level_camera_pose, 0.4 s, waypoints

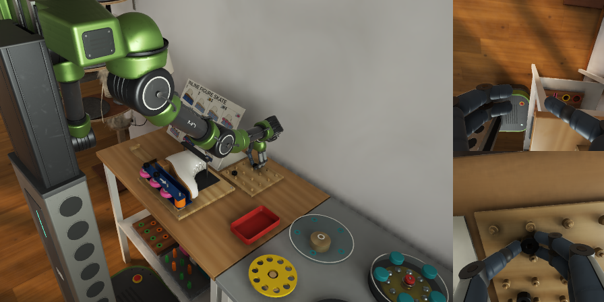R 156 933 1277, 0 100 0, 66 0 -75, 16, tips 0 -17 145, 12 16 147, -12 16 146. L -689 878 1445, 0 100 0, 75 0 66, 38, tips 0 28 129, 12 -27 131, -12 -27 130. Base. Camera 960, 2 56 83, 100 -3 0
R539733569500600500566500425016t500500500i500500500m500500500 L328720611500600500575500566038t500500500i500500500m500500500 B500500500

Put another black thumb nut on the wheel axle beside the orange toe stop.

R539724569500600500567500425001t500514495i500488496m500489496 Lt500499500
